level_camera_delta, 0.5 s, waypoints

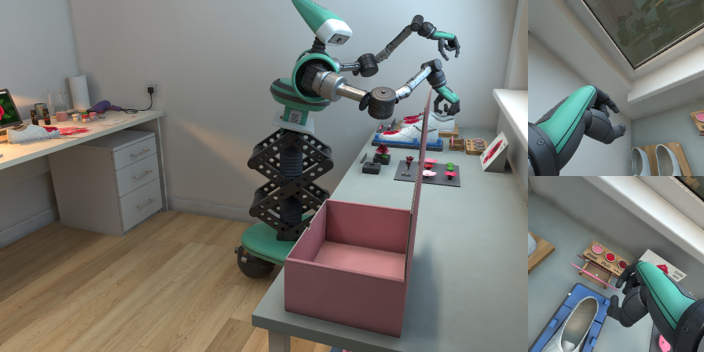R 756 379 1787, -10 97 20, 92 17 -35, 7, tips 18 31 106, 18 63 108, 7 43 74, -10 40 66, -21 39 59. L 859 154 2027, 35 94 -3, -93 35 11, 13, tips 15 -27 124, 15 -67 125, 6 -43 74, -10 -40 66, -21 -39 60. Base. Camera 519, -1 34 94, 100 2 0

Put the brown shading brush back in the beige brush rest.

done
